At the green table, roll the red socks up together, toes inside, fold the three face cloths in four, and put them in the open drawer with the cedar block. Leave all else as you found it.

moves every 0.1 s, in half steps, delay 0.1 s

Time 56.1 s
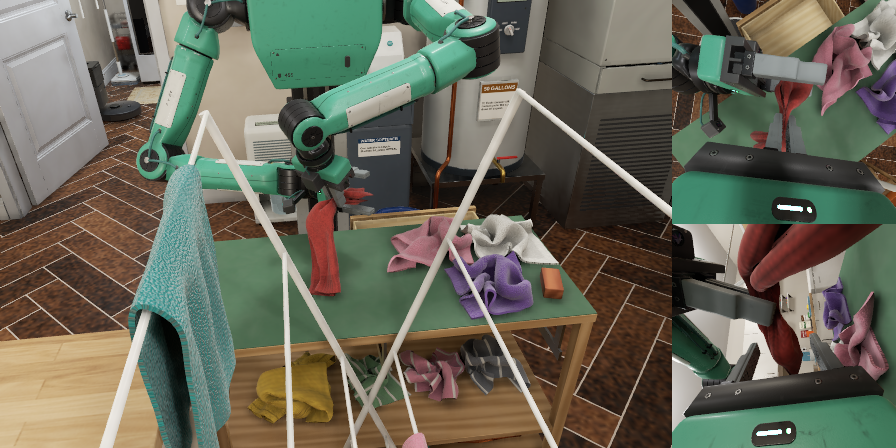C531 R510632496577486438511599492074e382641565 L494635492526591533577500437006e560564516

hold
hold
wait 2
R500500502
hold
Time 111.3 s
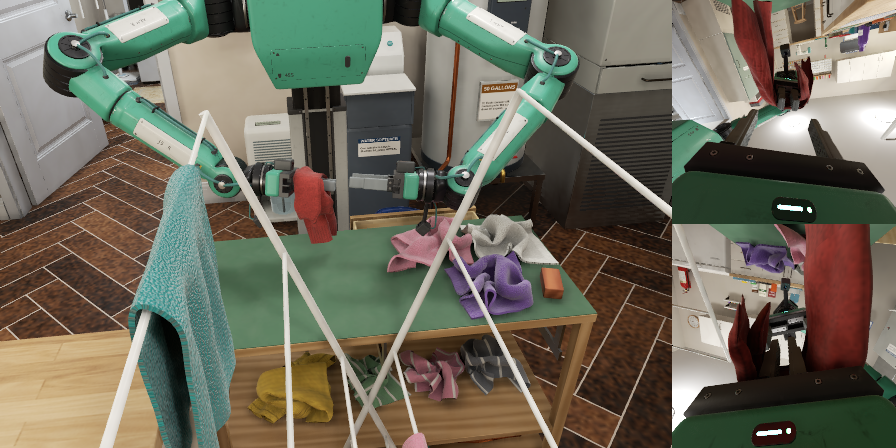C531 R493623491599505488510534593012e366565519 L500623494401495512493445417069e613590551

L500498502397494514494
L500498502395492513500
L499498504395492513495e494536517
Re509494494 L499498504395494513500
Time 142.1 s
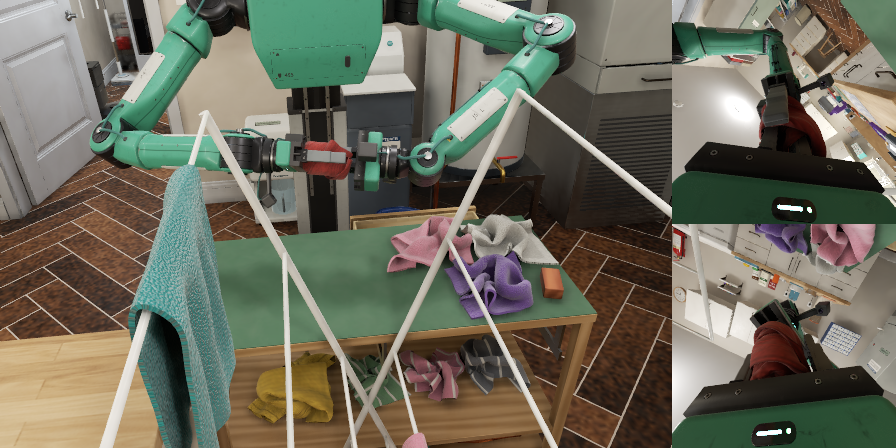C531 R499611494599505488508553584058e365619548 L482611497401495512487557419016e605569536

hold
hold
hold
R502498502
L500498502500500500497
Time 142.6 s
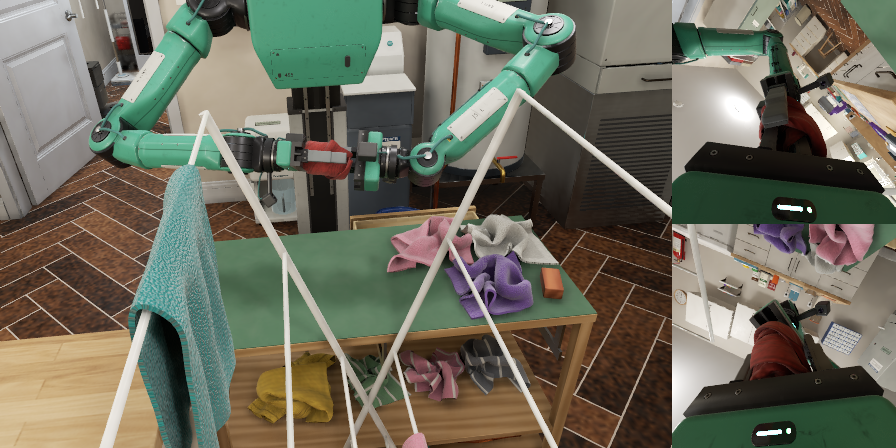C531 R499611494599505488508553585058e364618548 L482611497401495512487557419016e605569536

hold
hold
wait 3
R502498502506500499497
R502498502513500499496
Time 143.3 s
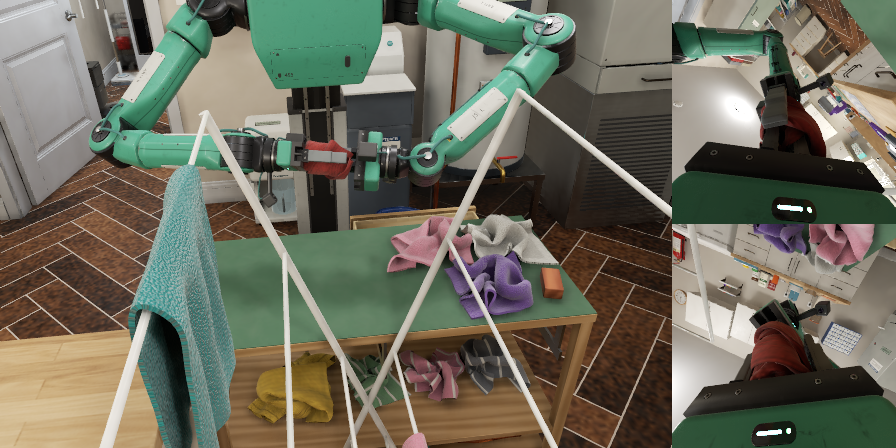C531 R499611494599505488508551586056e364618548 L482611497401495512487557419013e605569536

R500500502511500498500
R499500504504500499497
hold
hold
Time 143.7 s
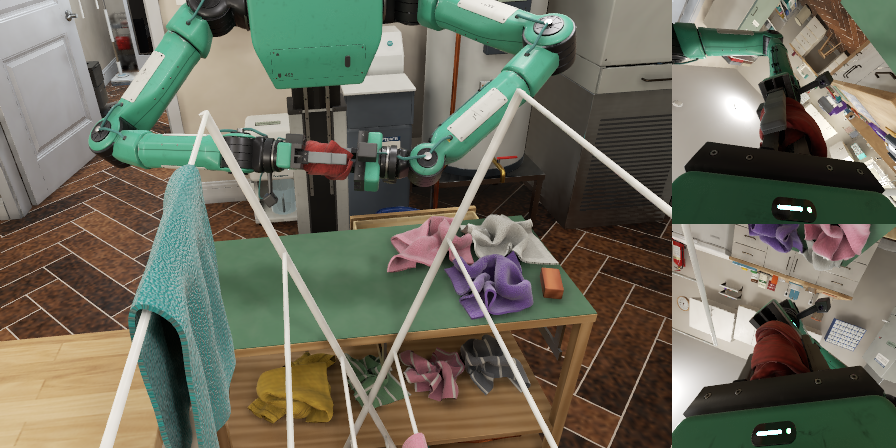C531 R499611494599505488508547588052e364618547 L482611497401495512487557419013e605569536

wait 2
L506496501
L510498500
L515498499
L517498497
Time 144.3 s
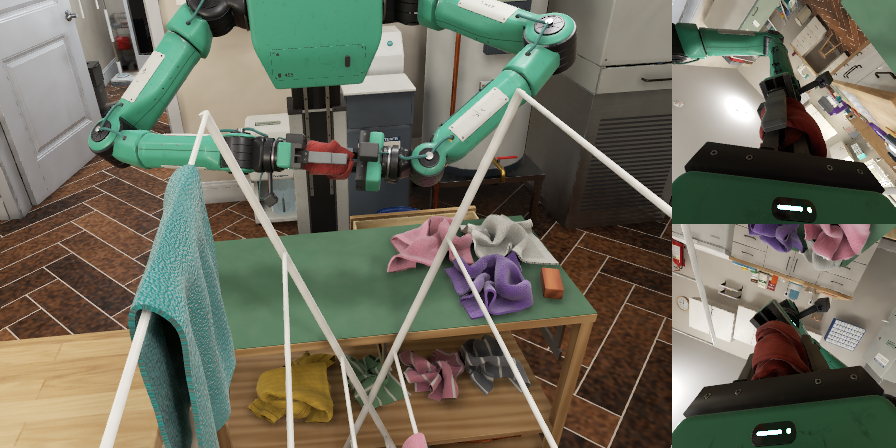C531 R499611494599505488508547588051e364618547 L484611497401495512487557419012e605569537

L517498497
R499500504 L515498499
L513498499
hold
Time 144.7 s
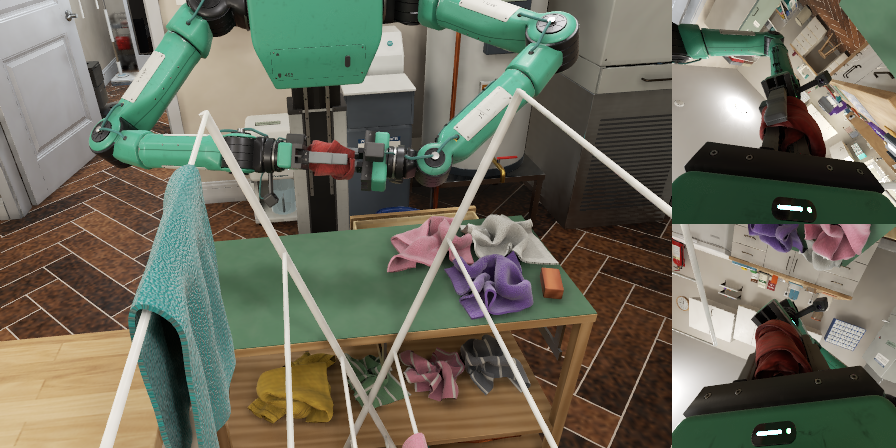C531 R499611494599505488508547588052e365618547 L486611496401495512487557419012e607568538

hold
hold
R501500504515502499512 L502500500515500499500
R505502505529502496500 L502500500529502498500
R509502504536502495500 L502498498534502495500
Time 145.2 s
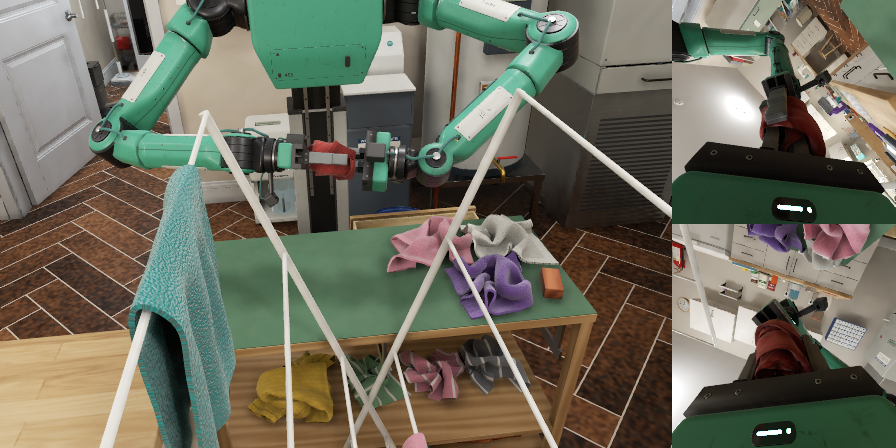C531 R500611494599505488509540591063e365617547 L486611496401494512487563424013e606567537

R510500502536502495500 L502498500536502495500
R510498502535502497500 L502498502536502495500e490480490
R509500504535502497500 L499500504534502495500
R505498503534502495500 L497500504534502495500
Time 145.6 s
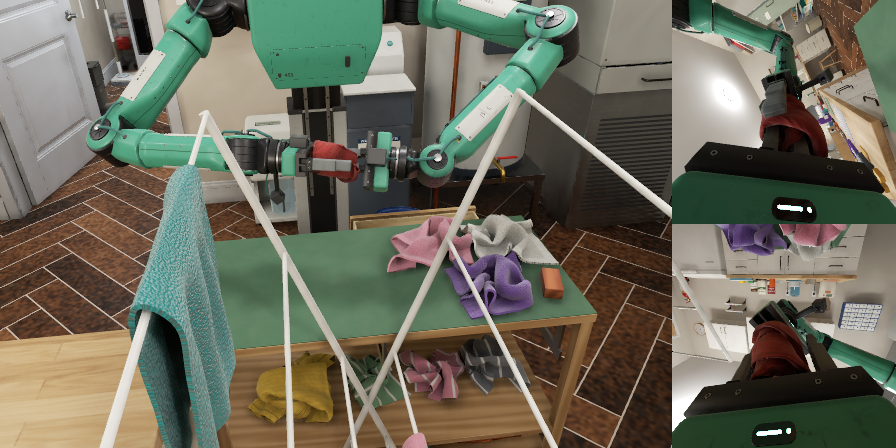C531 R502612494599505488511514598064e365615543 L487611496401495512488581443013e605563536

R504500503536502495500 L499500504535502497500
R502498502533502497500 L500498502535502497500
R500498502533502497500 L500498502534502495500
R500498502535502497500 L500498502534502495500
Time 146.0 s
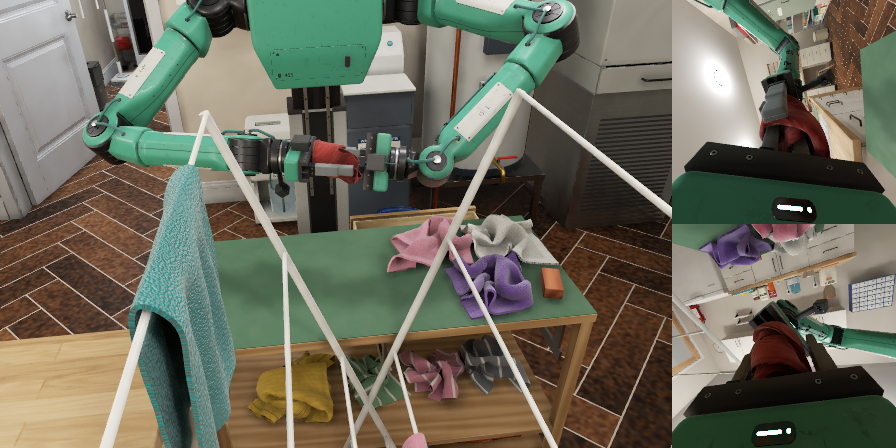C531 R502612494599505488513488598064e364612542 L487611496401494512491594467013e603561534

R500498502535502497500 L500498502535502497500
R500498502534502495500 L500498502533502497500
R500500502534502495500 L500498502534502495500
R500498502535502497500 L499498504536502495500
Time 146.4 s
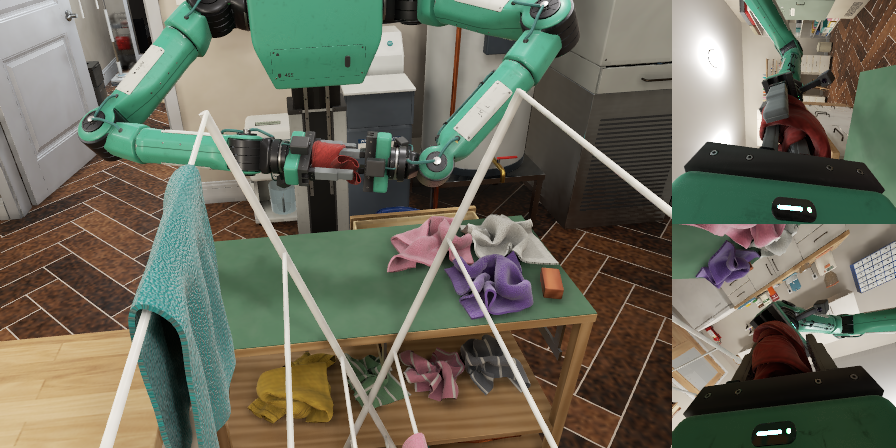C531 R502612494599505488513461591064e363610540 L487611496401494512493600493013e602558533

R500498502533502497500 L499498504535502497500e496500497
R502498502536502495500 L500498502533502497500
R502498502536502495500 L502498502534502495500
R499498504533502497500 L502496502534504495500
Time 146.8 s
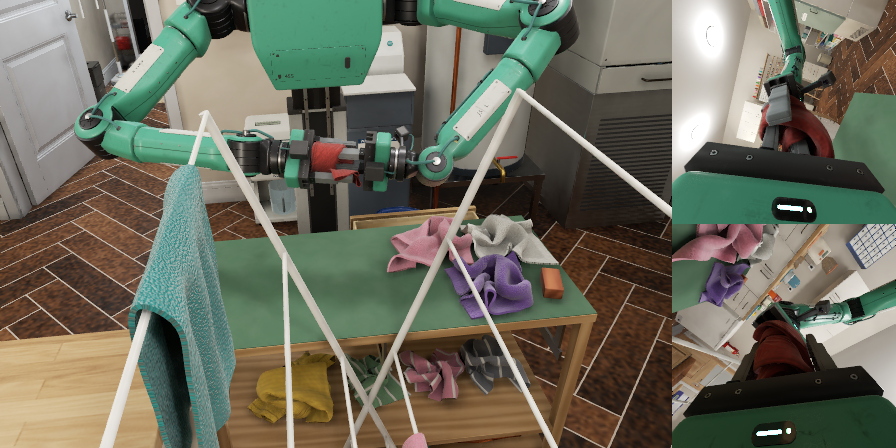C531 R502612494599505488512438577064e363607538 L487611496401494512497598519013e601556533

R495498505531502496509 L499498504531502496500
R472496507519502498500 L499500504521502498500
R447496510506500499509 L500500502
R432496511 L500498502500500500500
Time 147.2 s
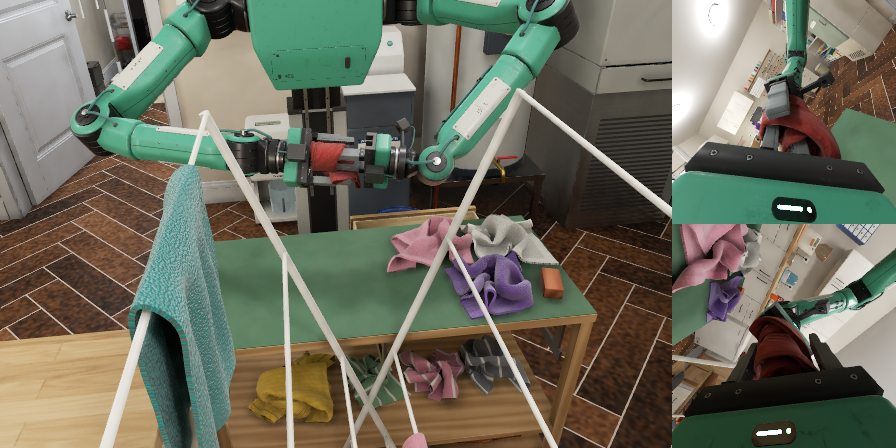C531 R498612495599505488512425565081e358605542 L487611496401494513500592538013e600555532

R432494511500500500508
R434494511 L500498502
R437498509498500502500 L498500500498500498500
R451512502490496510500 L493514496498500489500
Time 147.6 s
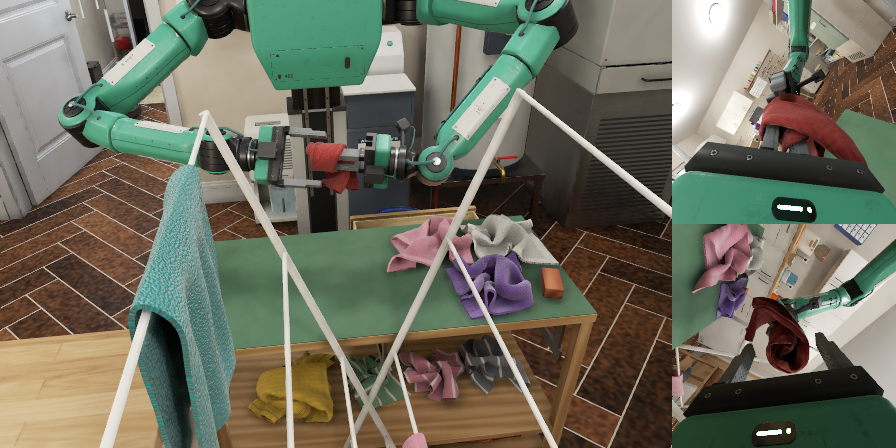C531 R483611496599505488512425564090e348604552 L487611496401495512500593538013e600555532

R464528495480490518500 L486530491497500483500
R471536490477488522500 L480538486498500479500
R471536490477490524500e492470490 L481540484497500477500
R469536492475490523500e492468490 L480536486497500477500
